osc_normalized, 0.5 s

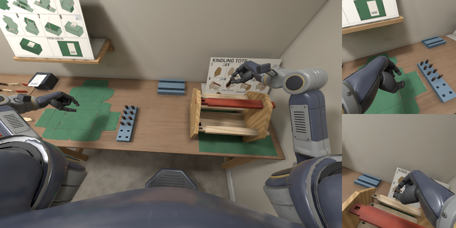R 521 -246 1202, 21 41 -89, 98 -3 22, 0, tips 15 39 124, 16 57 125, 7 45 63, -10 43 56, -22 42 51. L 415 515 1072, 0 -50 -87, -100 0 0, 9, tips 15 -30 125, 15 -63 126, 6 -44 75, -10 -40 66, -22 -39 60. Base. Head 4 60. Camera 99 5 1604, 50 3 -87, 6 -100 0

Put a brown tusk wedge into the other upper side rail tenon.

[0.199, -0.699, -0.196, -0.016, -0.046, 0.006, 0.99, 0.000, 0.000, 0.000, 0.000, 0.000, 0.000, 0.000, 0.000, 0.000, 0.000, 0.000, 0.000, 0.000, 0.000, 0.000, 0.000, -0.002, 0.001, 0.000, 0.000, 0.000, 0.82, 0.000, 0.000, 0.000, 0.000, 0.000, 0.000, 0.000, 0.000, 0.000, 0.000, 0.000, 0.000, 0.000, 0.000, 0.000, 0.000, 0.000, 0.000, 0.000, 0.000]
